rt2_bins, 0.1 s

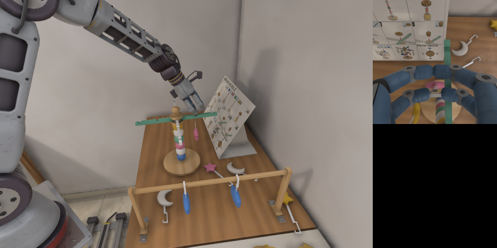R 921 -119 1016, 37 -34 -87, -68 -73 0, 0, tips 19 -9 130, 18 4 130, -18 15 130, -18 -15 131. Base. Camera 364 -535 1382, 63 56 -53, 63 -78 -8

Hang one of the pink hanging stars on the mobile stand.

0 126 125 128 127 128 128 255 128 128 128 128 128 128 128 128 128 128 128 128 128 128 128
